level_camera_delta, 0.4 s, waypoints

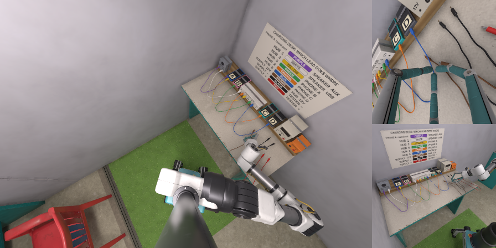R 482 1069 306, 41 75 52, -47 66 -58, 8, tips 0 -10 200, 9 5 199, -9 5 200. Base. Camera 1142, -1 93 36, 100 1 0

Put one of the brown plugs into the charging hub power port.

R492562502492533507496t500502500i498499500m502499500 B500500500
